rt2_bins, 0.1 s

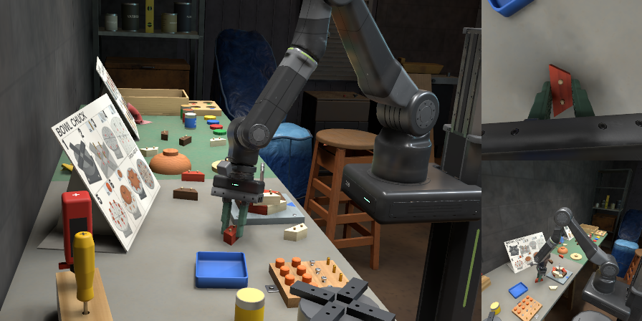R 545 156 22, 14 22 -97, 84 -55 0, 25. Base. Camera 790 1278 527, -21 -94 -28, -98 21 5

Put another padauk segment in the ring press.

0 128 128 136 128 127 129 255 128 128 128
